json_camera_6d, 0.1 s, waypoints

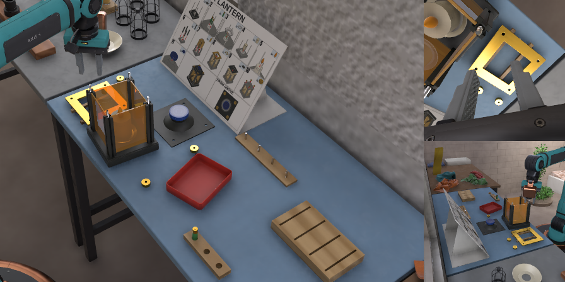R -330 -195 1709, -4 70 71, -100 -7 1, 38. Base. Camera 2105, 4 -71 -70
{"arm": {"position": [-0.330, -0.195, 1.709], "rotation": [-0.061, 0.707, -0.704, -0.997, -0.071, 0.014], "gripper": 0.038}, "base": [0.000, 0.000, 0.000]}

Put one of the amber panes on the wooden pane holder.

{"arm": {"position": [-0.316, -0.176, 1.672], "rotation": [0.196, 0.695, -0.692, -0.980, 0.108, -0.168], "gripper": 0.038}, "base": [0.000, -0.001, 0.000]}
